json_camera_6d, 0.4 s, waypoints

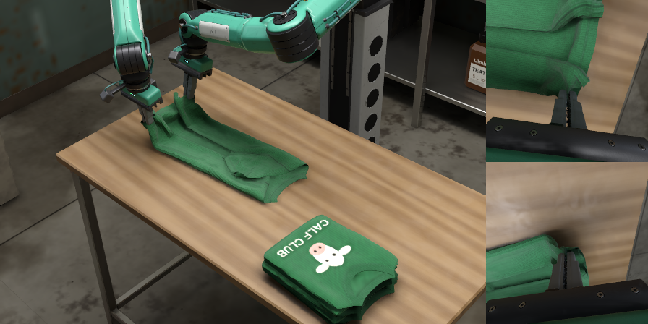R -253 -115 1963, 10 66 74, -74 -45 50, 2. L -151 -191 2054, -13 83 55, -74 -45 50, 3. Base. Camera 1177, -5 -79 -61
{"right": {"position": [-0.253, -0.115, 1.963], "rotation": [-0.661, 0.603, -0.447, -0.744, -0.447, 0.497], "gripper": 0.002}, "left": {"position": [-0.151, -0.191, 2.054], "rotation": [-0.655, 0.341, -0.674, -0.744, -0.446, 0.497], "gripper": 0.003}, "base": [0.000, 0.000, 0.000]}

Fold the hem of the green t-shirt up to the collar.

{"right": {"position": [-0.221, -0.127, 1.915], "rotation": [-0.671, 0.599, -0.437, -0.740, -0.504, 0.445], "gripper": 0.000}, "left": {"position": [-0.119, -0.202, 2.006], "rotation": [-0.646, 0.348, -0.680, -0.740, -0.504, 0.445], "gripper": 0.001}, "base": [0.000, 0.000, 0.000]}
